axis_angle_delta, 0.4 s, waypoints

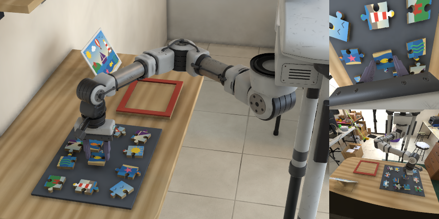R 737 70 49, 0 0 -100, 100 1 0, 48. Base. Camera 312 1278 1030, 15 -83 -54, -99 -17 -2

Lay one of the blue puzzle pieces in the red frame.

position: -4.2 -14.4 2.0; rotation: 0.01 -0.01 1.00 26.8; gripper: 3.8
base: 0.0 0.0 0.0
